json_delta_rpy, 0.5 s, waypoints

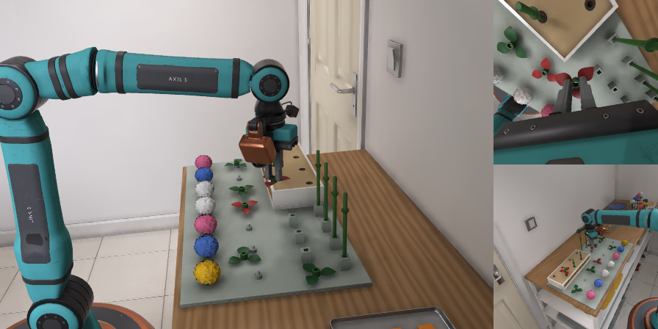R 641 -7 126, 0 0 -100, 88 -47 0, 15. Camera 572 -1054 595, 1 92 -39, 100 -3 -7

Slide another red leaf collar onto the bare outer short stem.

{"arm": {"position": {"x": 23.3, "y": 113.9, "z": 43.9}, "rotation": {"roll": 0.2, "pitch": 0.3, "yaw": 31.5}, "grip": 0.10}}
